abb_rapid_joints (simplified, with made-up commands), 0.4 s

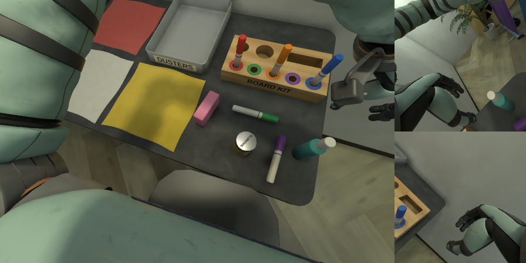R joints 90 100 -55 122 110 -86 80, 504 -309 227, 0 5 -100, 100 -7 0, 30, tips 12 18 105, 17 61 105, 3 61 105. L joints 120 27 -75 104 109 -59 30, 362 -179 187, 9 -2 -100, 3 100 -1, 44, tips 13 -11 105, 18 -68 106, 3 -67 105. Torso joints 155. Base. Head 17 57. Camera 179 19 438, 29 16 -94, 29 -96 -7
T_ROB_R: MoveAbsJ [90.3,99.7,-55.2,121.7,109.6,-85.8,79.7], v10, fine, tool0;
T_ROB_R: g_MoveTo 30.5;
T_ROB_R: Set_thumb [12.3,17.8,104.6];
T_ROB_R: Set_index [17.4,60.7,105.0];
T_ROB_R: Set_middle [3.1,61.1,105.0];
T_ROB_L: MoveAbsJ [120.2,26.9,-75.0,103.7,109.1,-58.7,29.9], v10, fine, tool0;
T_ROB_L: g_MoveTo 43.6;
T_ROB_L: Set_thumb [12.8,-11.2,104.6];
T_ROB_L: Set_index [17.6,-67.6,105.6];
T_ROB_L: Set_middle [2.9,-67.3,105.2];
Set_torso [155.4];
Set_base [0.0,0.0,0.0];
Set_head [17.2,57.4];

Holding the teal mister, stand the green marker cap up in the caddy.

T_ROB_R: g_MoveTo 30.4;
T_ROB_R: Set_thumb [12.5,17.8,104.6];
T_ROB_R: Set_middle [3.2,60.6,105.0];
T_ROB_L: MoveAbsJ [119.8,26.3,-74.4,102.1,114.0,-59.5,29.6], v20, fine, tool0;
T_ROB_L: g_MoveTo 43.9;
T_ROB_L: Set_thumb [12.8,-11.0,104.6];
T_ROB_L: Set_index [17.6,-67.8,105.7];
T_ROB_L: Set_middle [3.0,-67.3,105.2];
Set_base [0.0,0.1,0.0];
